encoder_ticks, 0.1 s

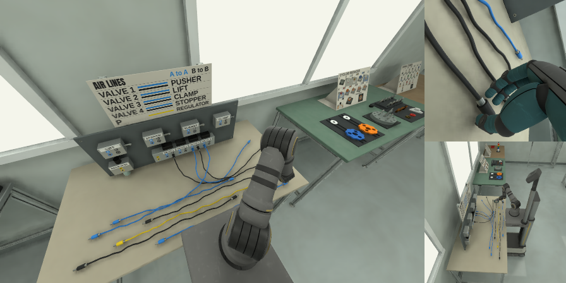R joints 47 47 -21 116 118 46 -173, 320 -362 17, 10 -32 -94, 100 1 10, 24, tips 13 21 104, 20 57 105, 5 58 105. Torso joints 586. Base. Camera 13 126 760, 64 -27 -72, -40 -92 0
2578,2588,1810,3364,3391,2574,81,24,13,21,104,20,57,105,5,58,105,586,0,0,2048

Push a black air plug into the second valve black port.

2579,2596,1811,3361,3397,2576,75,23,13,22,104,20,57,105,5,58,105,586,0,0,2048
